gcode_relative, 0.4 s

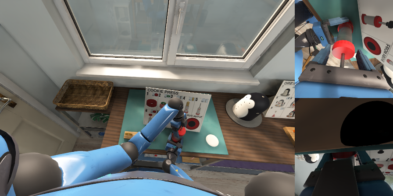R 390 -179 30, 87 -31 -37, 34 94 0, 70. L 391 -179 164, -21 -30 -93, 82 -57 0, 79. Base. Camera 103 5 882, 58 4 -81, 7 -100 0

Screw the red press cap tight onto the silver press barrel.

T1 G91 G1 X0.0 Y0.0 Z0.0 A0.0 B0.0 C0.0 S60.3
T2 G91 G1 X-0.5 Y-0.5 Z0.7 A15.9 B-10.9 C-1.5 S79.3
